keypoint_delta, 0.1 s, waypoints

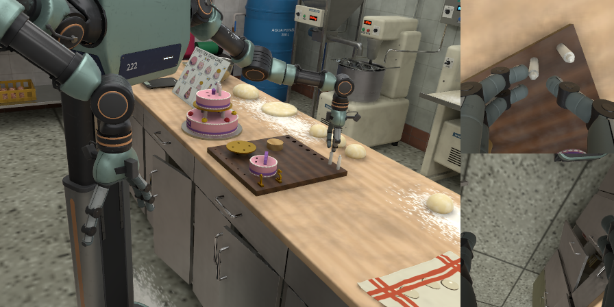R -181 460 691, 0 100 0, 53 0 85, 126, tips 0 -75 146, 12 74 147, -12 74 147. L 425 629 1501, 1 100 -1, -4 -1 -100, 18, tips 0 18 145, 12 -17 147, -12 -17 146. Base. Camera 727, 2 41 91, 100 -6 0

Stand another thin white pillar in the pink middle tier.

R501500501500500499500500499 L499526500501501501501500501t500501500i500500500m500499500 B500500500
